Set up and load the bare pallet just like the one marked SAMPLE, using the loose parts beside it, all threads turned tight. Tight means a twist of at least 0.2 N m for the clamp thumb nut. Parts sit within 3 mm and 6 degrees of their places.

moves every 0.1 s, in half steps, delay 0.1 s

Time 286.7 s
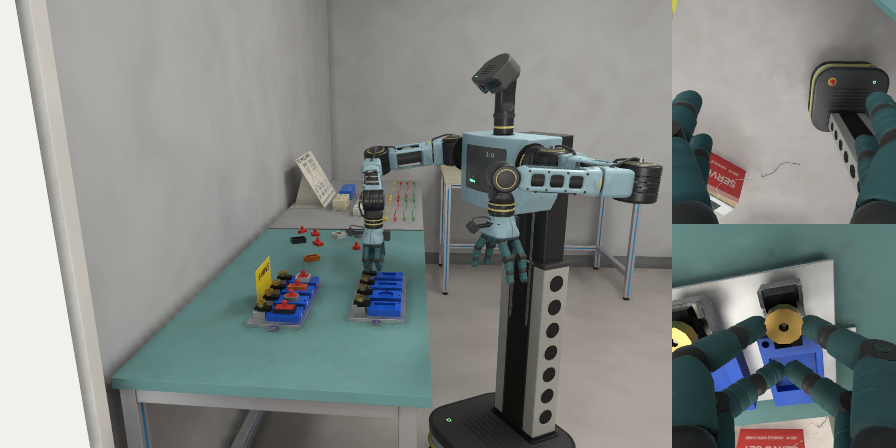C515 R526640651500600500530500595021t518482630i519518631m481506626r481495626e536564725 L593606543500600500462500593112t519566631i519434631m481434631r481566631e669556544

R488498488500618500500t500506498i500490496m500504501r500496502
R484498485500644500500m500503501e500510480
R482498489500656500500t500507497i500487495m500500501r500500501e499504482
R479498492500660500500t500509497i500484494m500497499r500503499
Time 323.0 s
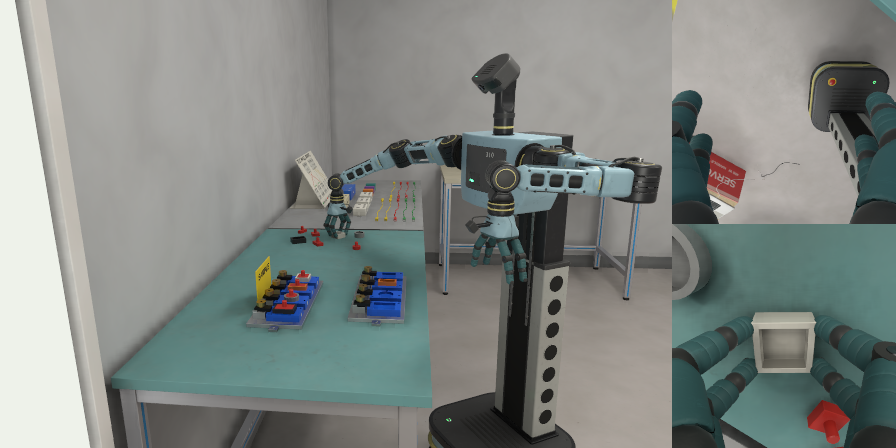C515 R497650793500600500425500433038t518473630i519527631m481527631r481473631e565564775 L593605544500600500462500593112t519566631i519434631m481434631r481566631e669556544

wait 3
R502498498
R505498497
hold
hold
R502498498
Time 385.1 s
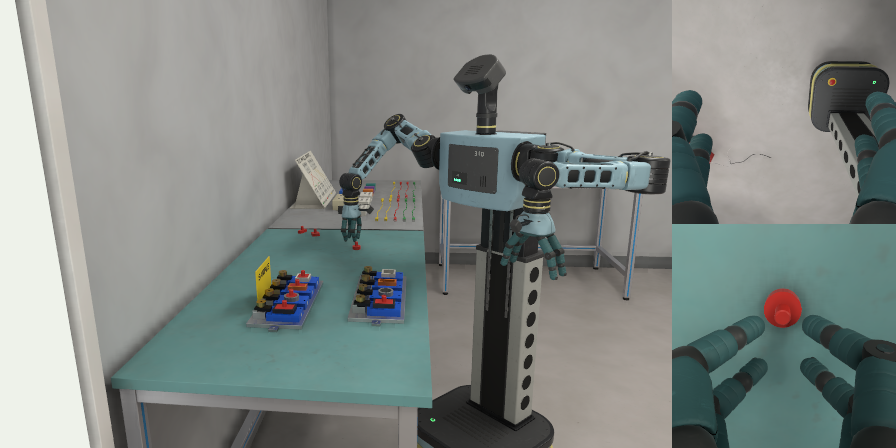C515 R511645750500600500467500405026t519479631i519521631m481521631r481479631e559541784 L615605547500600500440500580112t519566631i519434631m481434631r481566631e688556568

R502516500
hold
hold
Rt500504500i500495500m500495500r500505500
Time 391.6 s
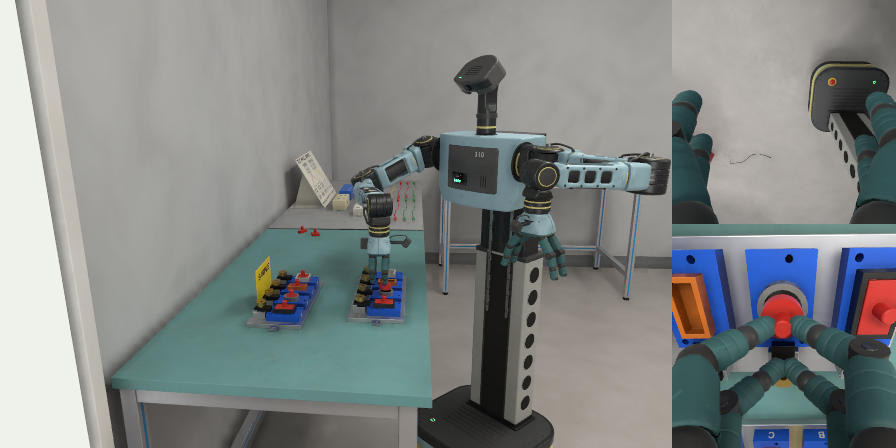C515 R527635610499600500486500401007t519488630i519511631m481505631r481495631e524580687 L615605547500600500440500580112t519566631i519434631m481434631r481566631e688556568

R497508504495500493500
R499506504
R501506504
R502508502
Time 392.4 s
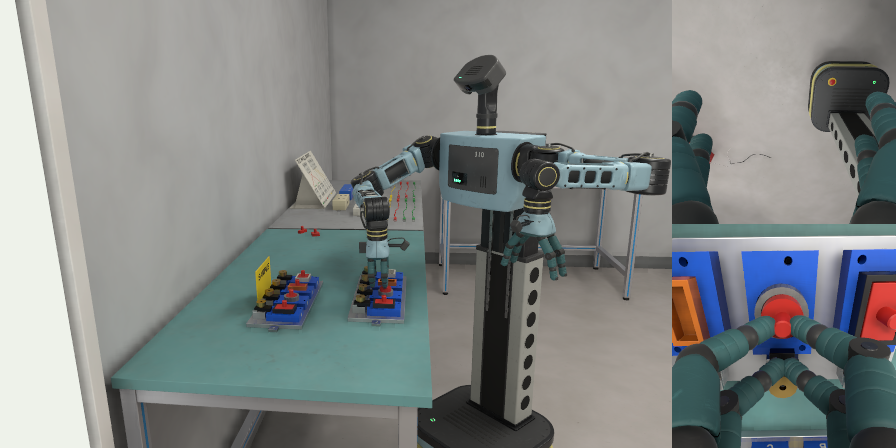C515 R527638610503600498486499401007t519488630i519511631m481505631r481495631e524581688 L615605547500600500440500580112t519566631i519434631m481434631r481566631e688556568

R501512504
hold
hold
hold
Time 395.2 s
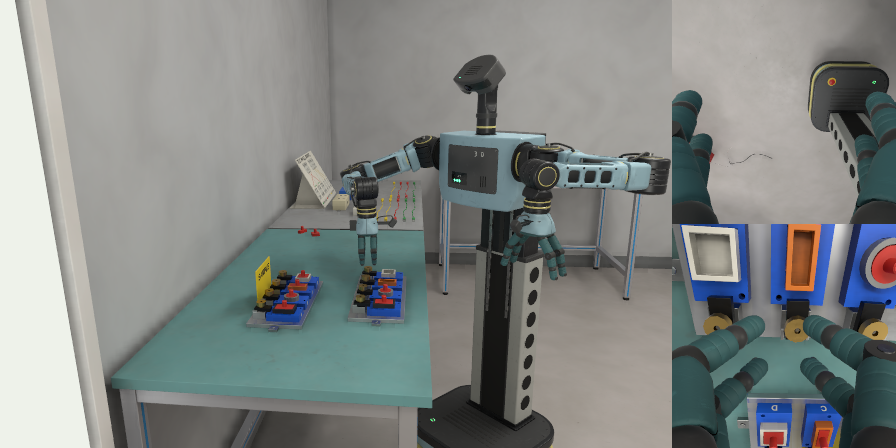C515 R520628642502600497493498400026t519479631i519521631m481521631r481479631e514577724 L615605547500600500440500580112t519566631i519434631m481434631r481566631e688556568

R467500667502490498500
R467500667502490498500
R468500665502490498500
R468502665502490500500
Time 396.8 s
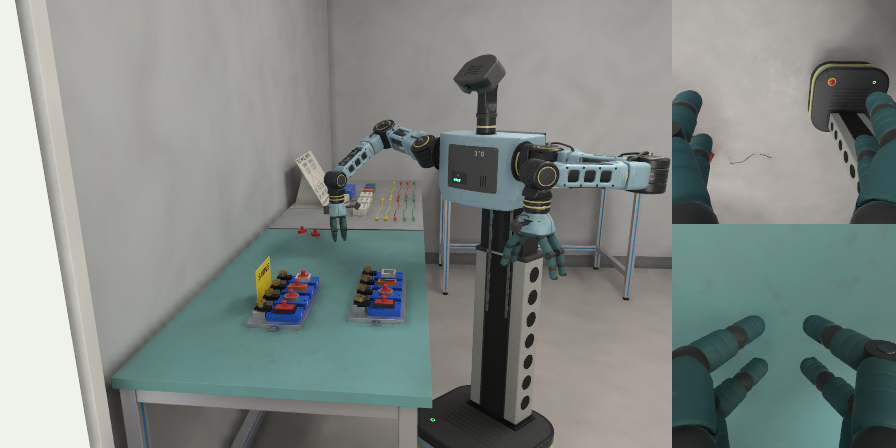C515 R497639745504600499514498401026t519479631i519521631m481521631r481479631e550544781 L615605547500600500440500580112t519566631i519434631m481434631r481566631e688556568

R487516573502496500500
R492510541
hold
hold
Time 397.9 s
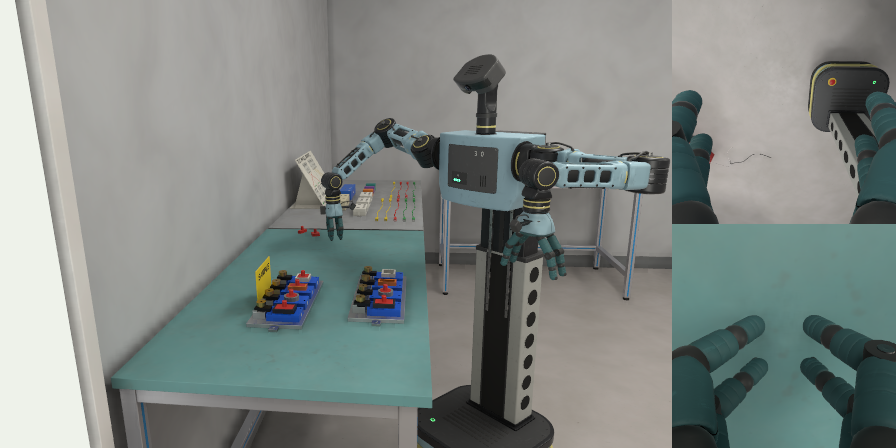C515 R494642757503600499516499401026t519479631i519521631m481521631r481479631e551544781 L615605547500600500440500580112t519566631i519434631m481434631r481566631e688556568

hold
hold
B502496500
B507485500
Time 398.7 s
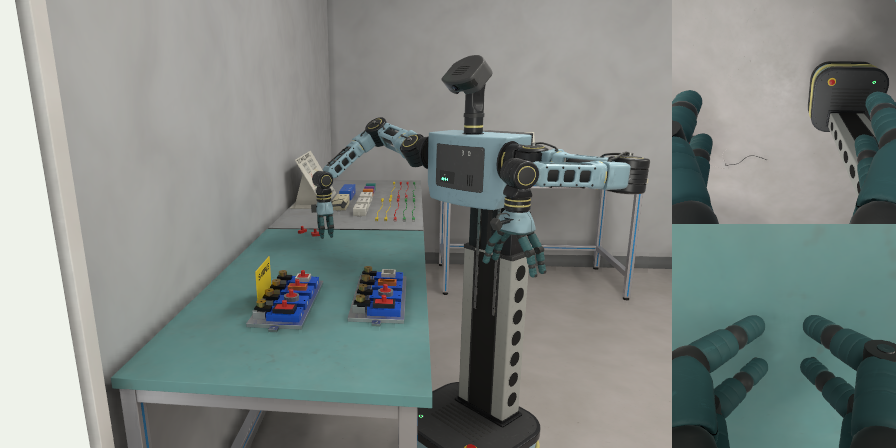C515 R482642764503600499516499401026t519479631i519521631m481521631r481479631e540544787 L602605555500600500440500580112t519566631i519434631m481434631r481566631e677556574

B511475500
hold
hold
hold
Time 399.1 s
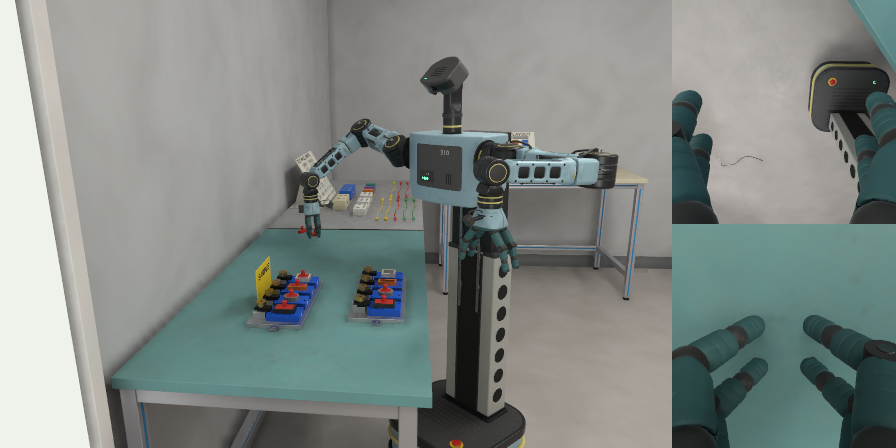C515 R473642768503600499516499401026t519479631i519521631m481521631r481479631e530543793 L593605560500600500440500580112t519566631i519434631m481434631r481566631e668555580

hold
hold
hold
hold
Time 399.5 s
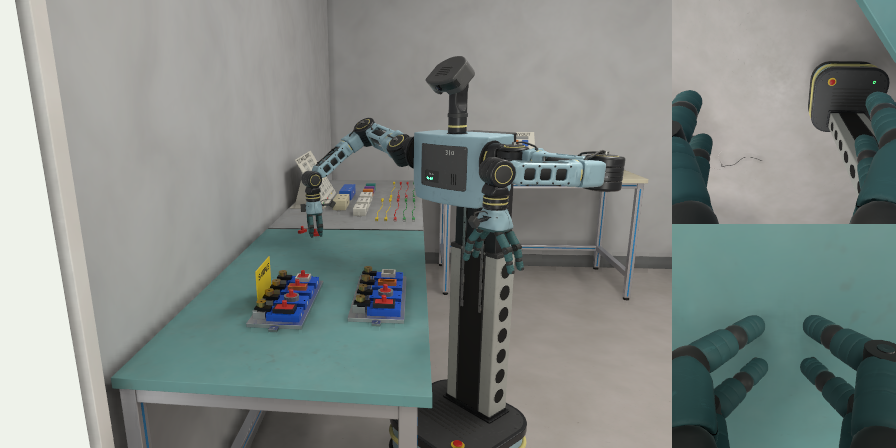C515 R473642768504600499516499401026t519479631i519521631m481521631r481479631e530544793 L593605560500600500440500580112t519566631i519434631m481434631r481566631e667556580

hold
hold
hold
R500500500
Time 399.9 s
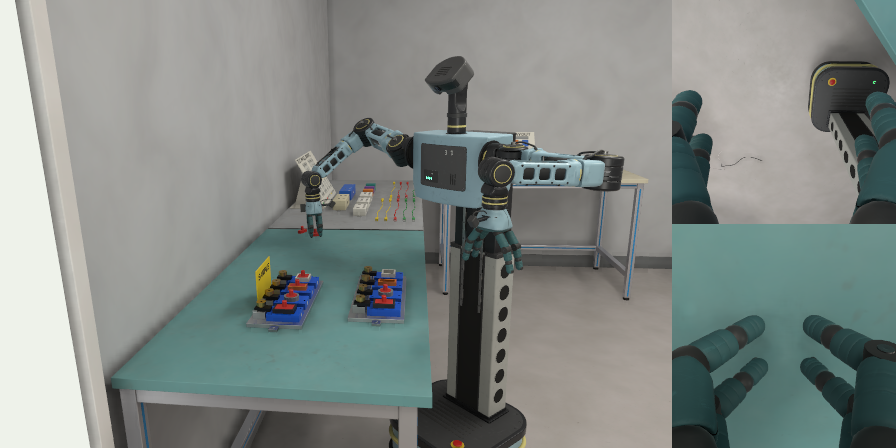C515 R474642768503600499516499401026t519479631i519521631m481521631r481479631e530544793 L594605559500600500440500580112t519566631i519434631m481434631r481566631e667556580

hold
hold
R502498502
R502490511
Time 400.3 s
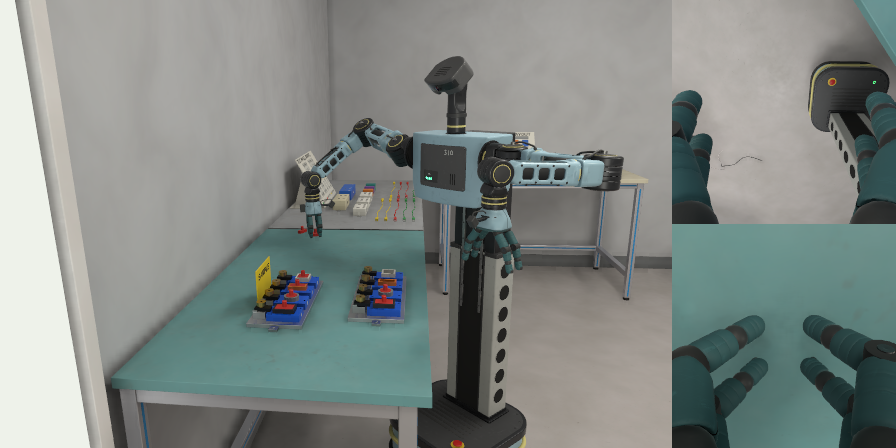C515 R473642768503600499516499401026t519479631i519521631m481521631r481479631e530544793 L594605559500600500440500580112t519566631i519434631m481434631r481566631e667556580

R500480524500498502500
R493470551500496502500
R488466577500492502500
R484472607500490502500
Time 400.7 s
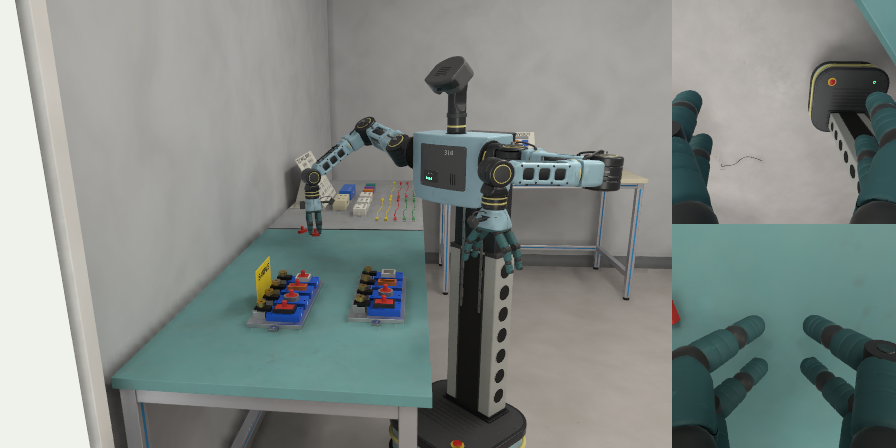C515 R472639775503600499518499402026t519479631i519521631m481521631r481479631e532542794 L594605559500600500440500580112t519566631i519434631m481434631r481566631e667556580

R481482625501488504500
R479492626501488504500
R481496614501490504500
R488498589501492504500
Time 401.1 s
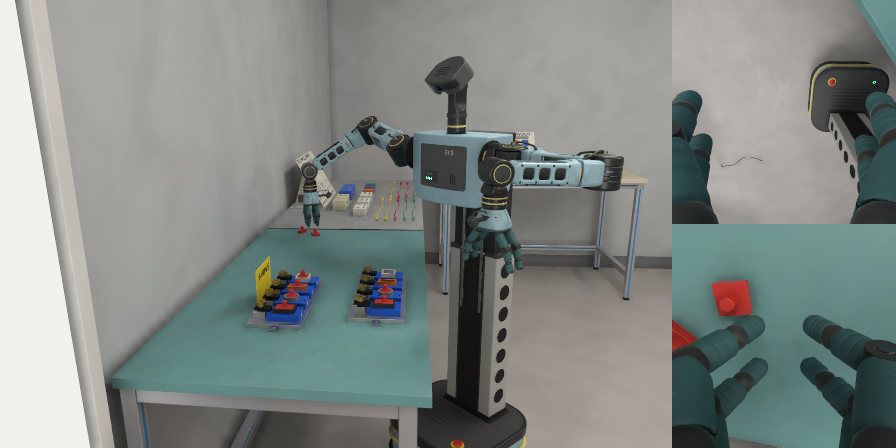C515 R469637794501600499524499403026t519479631i519521631m481521631r481479631e534543794 L594605560500600500440500580112t519566631i519434631m481434631r481566631e667556580

R493498562
R498498534
R499498516
hold
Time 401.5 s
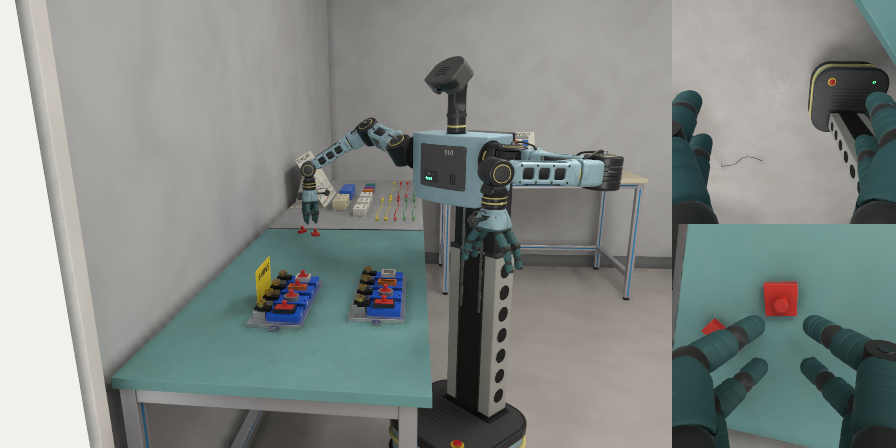C515 R467636802500600499526499404026t519479631i519521631m481521631r481479631e534544795 L594605560500600500440500580112t519566631i519434631m481434631r481566631e667556580

hold
hold
R504518501
R504538501
R504552501
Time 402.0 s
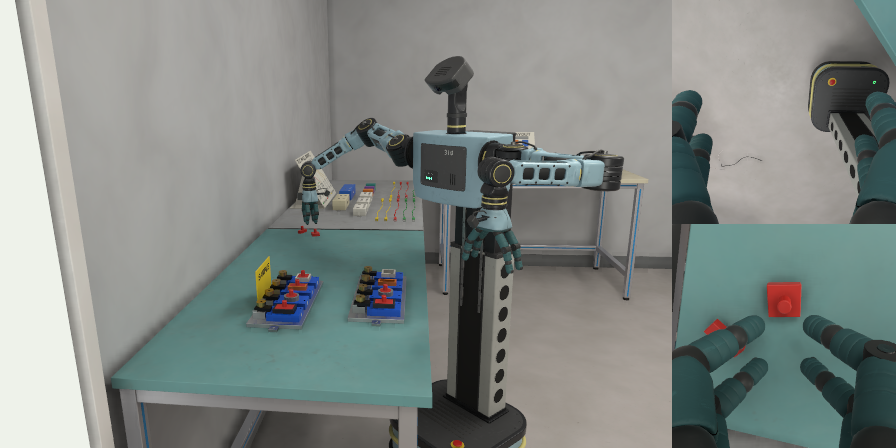C515 R467638802500600500526500404026t519479631i519521631m481521631r481479631e533544795 L594605559500600500440500580112t519566631i519434631m481434631r481566631e667556580

R502554500
R502544500502498500500
R502532500
hold
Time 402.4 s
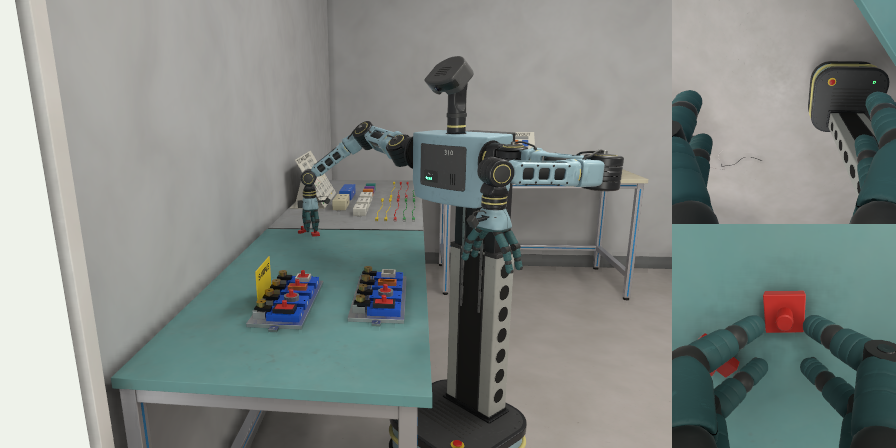C515 R467647802500600500527500404026t519479631i519521631m481521631r481479631e529547793 L594605560500600500440500580112t519566631i519434631m481434631r481566631e667556580

R502508498500500500500
hold
R502500500t500506500i500496500m500494500r500505500
hold
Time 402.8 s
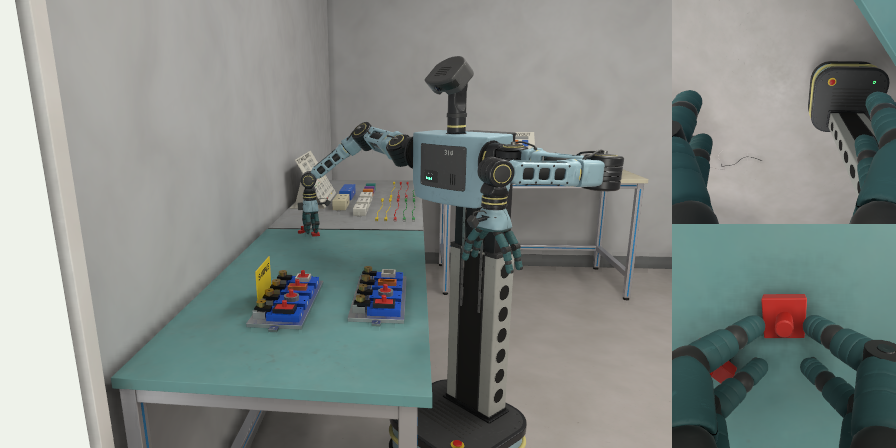C515 R467648802500600500527500404026t519479631i519521631m481521631r481479631e529548793 L594605559500600500440500580112t519566631i519434631m481434631r481566631e667556580

Rt500506500i500496500r500505500
Rt500506500i500496500m500494500r500505500
Rt500506500i500496500m500494500r500505500
Rt500506500i500496500m500494500r500505500
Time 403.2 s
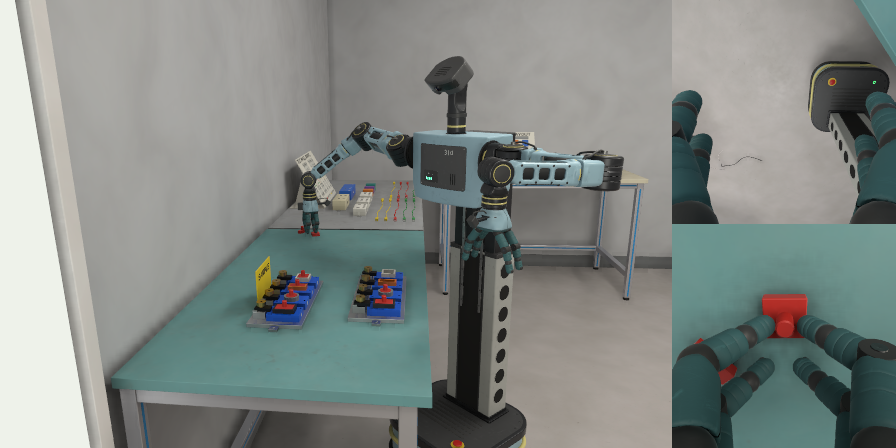C515 R467648802500600500527500404013t519487631i519516631m481514631r481485631e529548793 L594605559500600500440500580112t519566631i519434631m481434631r481566631e667556580

Ri500498500m500494500r500505500
Rt500500499i500501500m500494500r500505500
Rm500495500r500505500
Rr500505500
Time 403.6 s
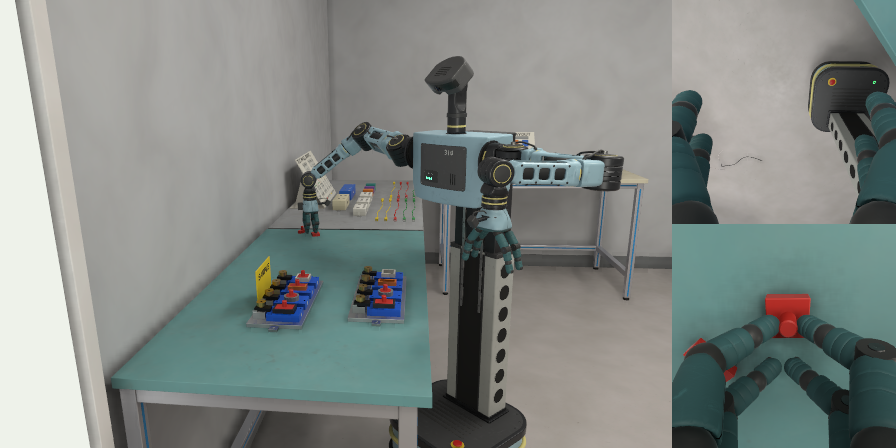C515 R467648802500600500527500404012t519489631i519517631m481506631r481491631e529548793 L594605559500600500440500580112t519566631i519434631m481434631r481566631e667556580

Rt500504499i500495498m500496498r500504498
Rt500509497i500487496m500489494r500510495
Rt500513495i500481492m500482490r500516491
Rt500513494i500480491m500482489r500518490
Rm500482490
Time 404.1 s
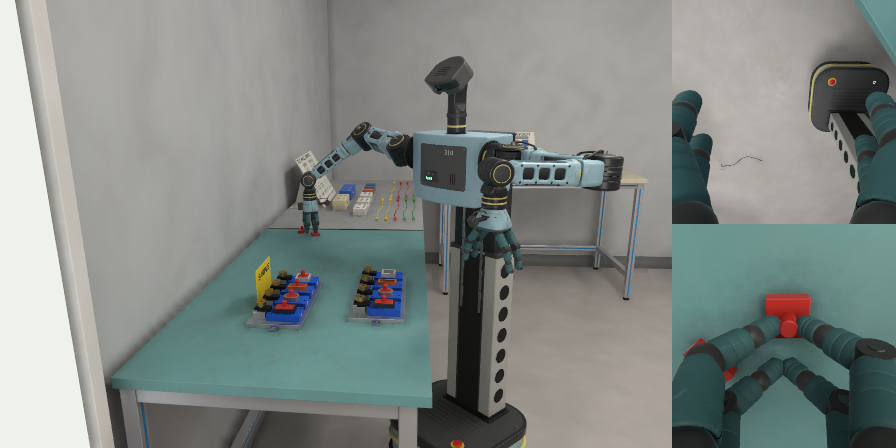C515 R467648802500600500527500404007t519492630i519515631m481504630r481494630e529548793 L594605559500600500440500580112t519566631i519434631m481434631r481566631e667556580

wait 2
R502486498
R503468494500498500500
R506438477500490500500
R513414454500478500500
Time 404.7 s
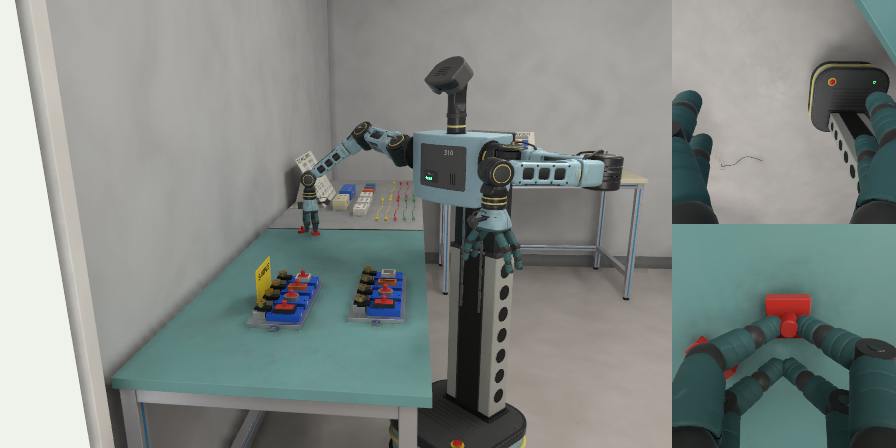C515 R467645801500600500528500404007t519492630i519515631m481504630r481494630e531546794 L594605560500600500440500580112t519566631i519434631m481434631r481566631e667556580

R520400422500464500500
R528404393500450500500
R534426370500440500500
R539454357498432500500
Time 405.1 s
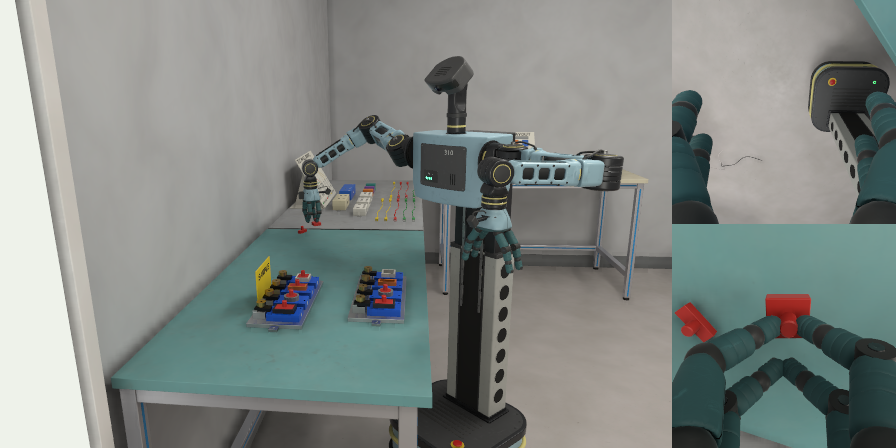C515 R470630789500600501546501411007t519492630i519515631m481504630r481494630e538539795 L594605560500600500440500580112t519566631i519434631m481434631r481566631e667556580

R544476351498430498500e508494501
R546490350498428498500e492504499
R550496351498428498500e484512499
R554498351498428500500
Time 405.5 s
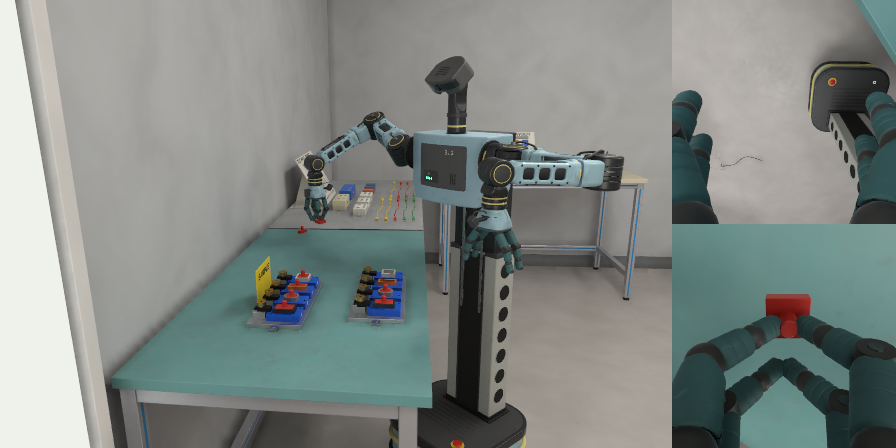C515 R477626765500600501576501435007t519492630i519515631m481504630r481494630e539538795 L594605559500600500440500580112t519566631i519434631m481434631r481566631e667555580

R556498352498428500500
R560500352498428500500
R561500355498426500500
R563500357498428500500
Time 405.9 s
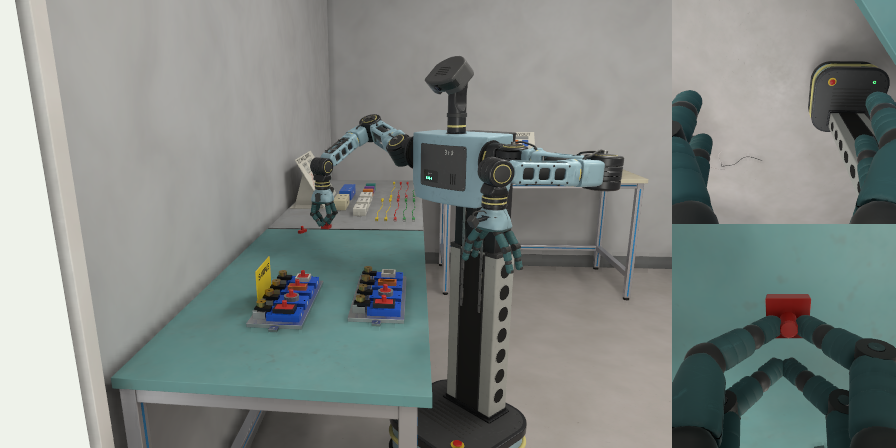C515 R486626742500600501595501470007t519492630i519515631m481504630r481494630e531542793 L594605559500600500440500580112t519566631i519434631m481434631r481566631e667555580

R567500360498428498500
R568498362498428498500
R572498363498428500500
R574498363498428500500
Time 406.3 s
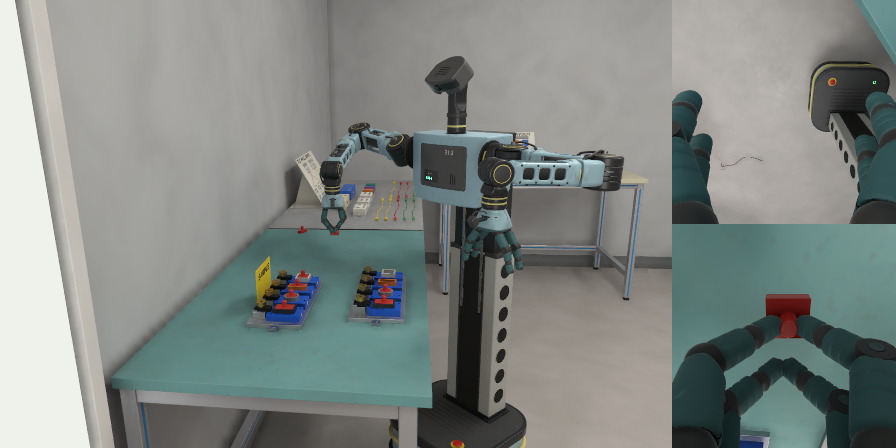C515 R495626722500600501600500505007t519492630i519515631m481504630r481494630e521549789 L594605559500600500440500580112t519566631i519434631m481434631r481566631e667555580

R576500365498428500500
R578500366498430500500
R582498367498430500500e418598371
R585498369498430500500e430586353
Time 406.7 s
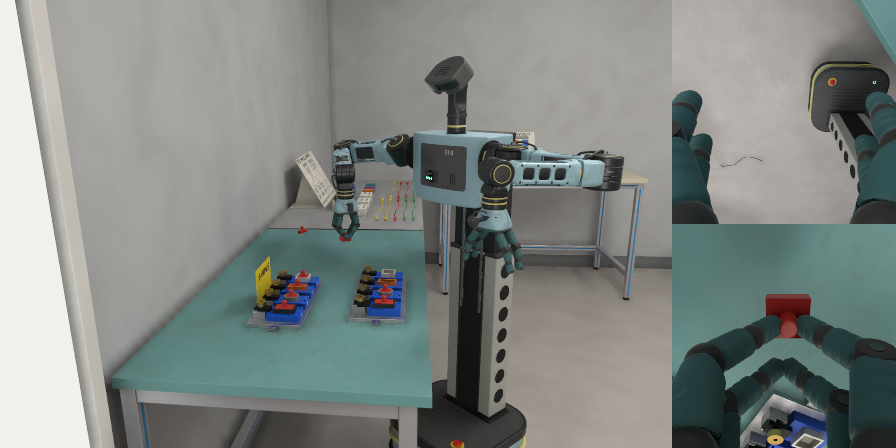C515 R507626700500600501590499543007t519492630i519515631m481504630r481494630e506565775 L594605559500600500440500580112t519566631i519434631m481434631r481566631e667555580

R587498370498428500500
R591498372498428500500
R593498373498428500500
R596498375498428500500
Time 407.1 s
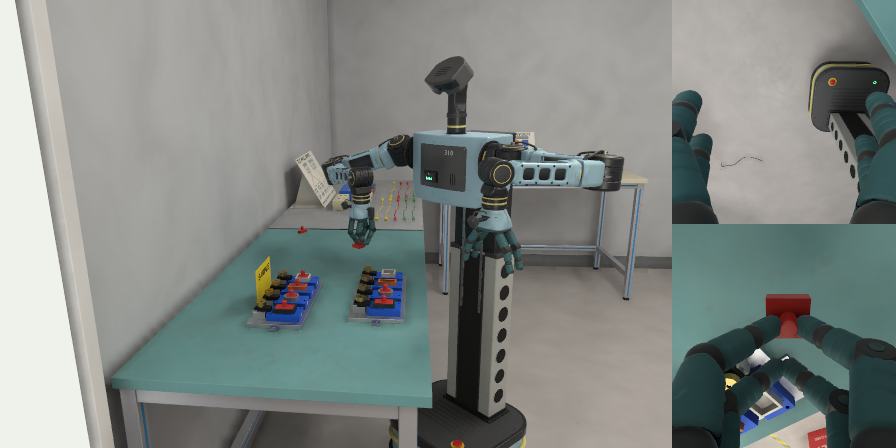C515 R520626679500600501567499575007t519492630i519515631m481504630r481494630e496578750 L594605559500600500440500580112t519566631i519434631m481434631r481566631e667556580

R595500381498430500500
R591506391498436500500
R578522411498446500500
R561540432496458499500
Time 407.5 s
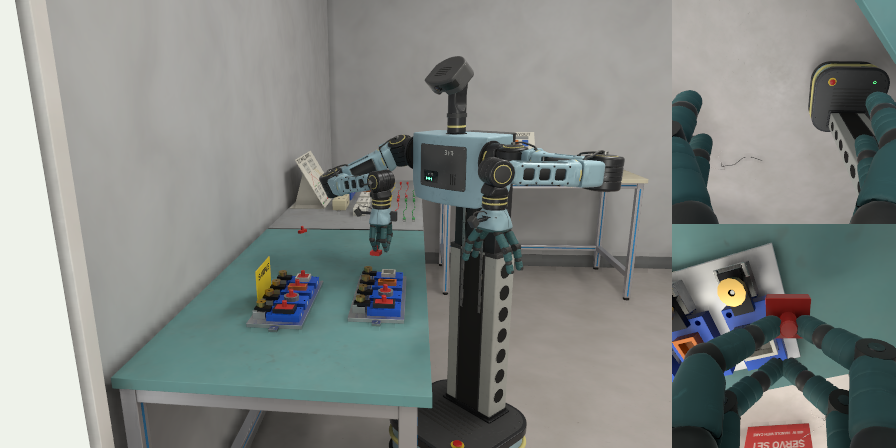C515 R535627659500600501533499594007t519492630i519515631m481504630r481494630e496584723 L594605559500600500440500580112t519566631i519434631m481434631r481566631e667556580

R538546458496472499500
R520544479
R509530494
hold
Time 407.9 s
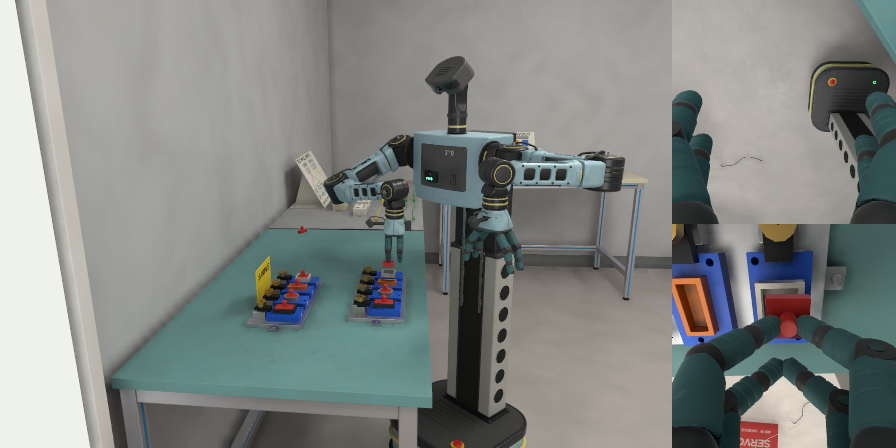C515 R543634650500600501514499599007t519492630i519515631m481504630r481494630e500587712 L594605559500600500440500580112t519566631i519434631m481434631r481566631e667556580

hold
hold
hold
hold
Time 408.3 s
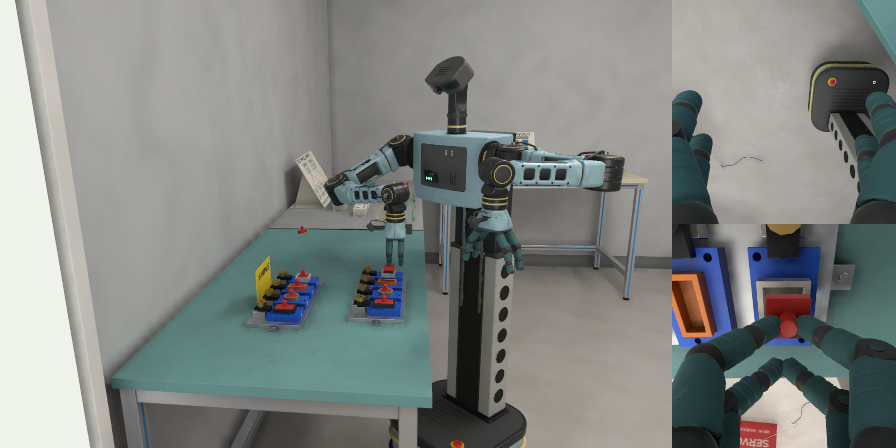C515 R543635649500600500514500599007t519492630i519515631m481504630r481494630e500587712 L594605559500600500440500580112t519566631i519434631m481434631r481566631e667556580

hold
hold
R499500506
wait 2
R499498504
hold
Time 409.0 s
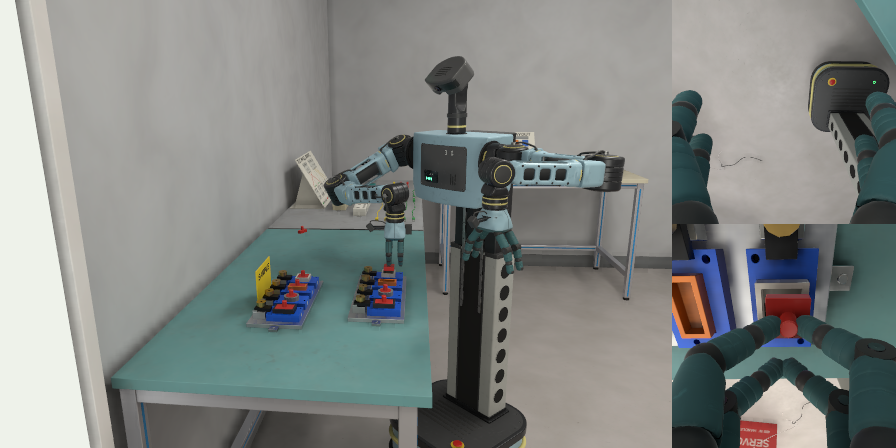C515 R543635650500600500514500599007t519492630i519515631m481504630r481494630e500587713 L594605559500600500440500580112t519566631i519434631m481434631r481566631e667556580

R500498502
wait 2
R500502498502498502500
R499506496504496503500
R499506496
R500506498502498502500
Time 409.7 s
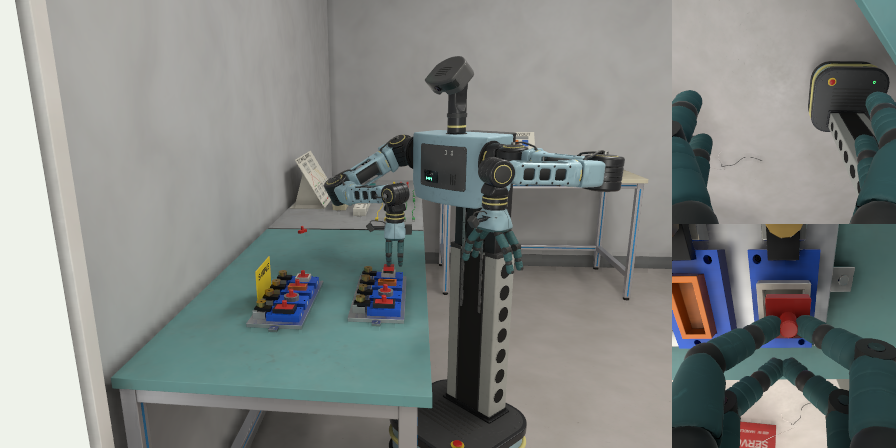C515 R543636649499600501513499599007t519492630i519515631m481504630r481494630e501587711 L594605559500600500440500580112t519566631i519434631m481434631r481566631e667556580

R500506500
R500510502
R499512504
R501514504
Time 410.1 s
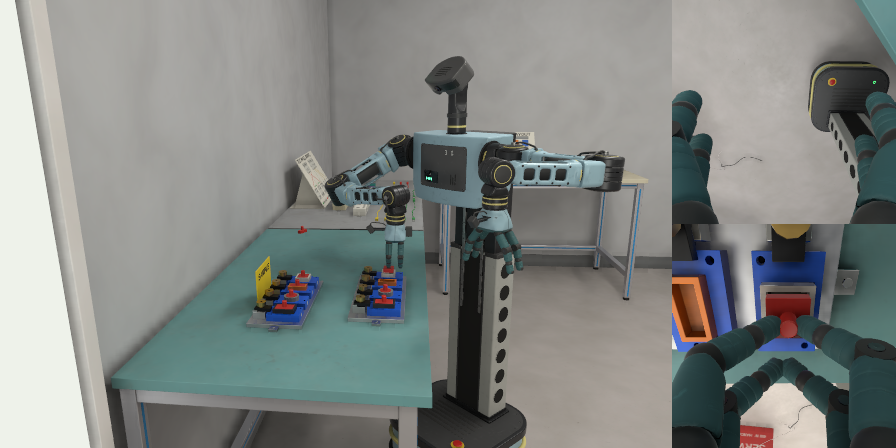C515 R543637649498600502512498599007t519492630i519515631m481504630r481494630e501588711 L594605559500600500440500580112t519566631i519434631m481434631r481566631e667556580

R501516504
R502516502
R500512502
hold
